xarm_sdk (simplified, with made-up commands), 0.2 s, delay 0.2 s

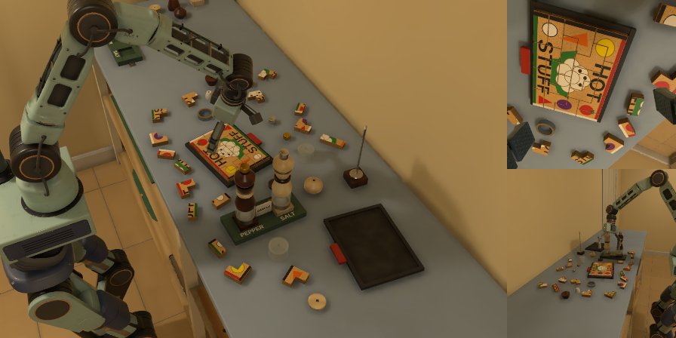R 507 32 155, -3 36 -93, -75 -63 -22, 138. Base. Camera 104 -997 1135, 30 63 -72, 90 -44 0
arm.set_servo_cartesian([507.1, 32.1, 155.3, -166.9, 16.7, -46.1])
arm.set_gripper_position(850)
base.move(0.0, 0.0, 0.0)

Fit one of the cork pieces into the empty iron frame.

arm.set_servo_cartesian([536.1, 83.6, 108.7, -167.3, 24.0, -57.7])
base.move(-0.1, 0.0, 0.0)
